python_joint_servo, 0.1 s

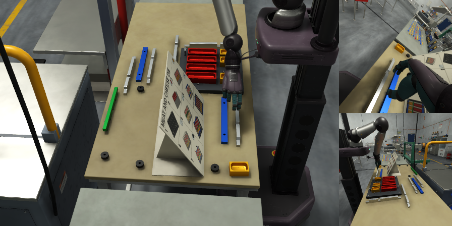R joints 35 81 31 135 -5 -16 -111, 218 141 949, -3 0 -100, -3 100 0, 53, tips 15 13 124, 24 81 126, 7 81 125, -10 40 66, -22 39 59. Torso joints 933. Base. Camera 342 1354 2058, 9 -71 -70, -100 -9 -3
arm.servo_j([0.607, 1.413, 0.542, 2.362, -0.086, -0.273, -1.929])
arm.gripper.move(0.053)
arm.move_thumb(0.015, 0.013, 0.124)
arm.move_index(0.024, 0.081, 0.126)
arm.move_middle(0.007, 0.081, 0.125)
arm.move_ring(-0.010, 0.040, 0.066)
arm.move_little(-0.022, 0.039, 0.059)
torso.move(0.933)
base.move(0.000, 0.000, 0.000)

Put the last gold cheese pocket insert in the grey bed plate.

arm.servo_j([0.362, 1.464, 0.641, 2.322, 0.052, -0.410, -1.861])
arm.move_thumb(0.015, 0.014, 0.124)
arm.move_middle(0.006, 0.080, 0.125)
arm.move_little(-0.021, 0.039, 0.059)
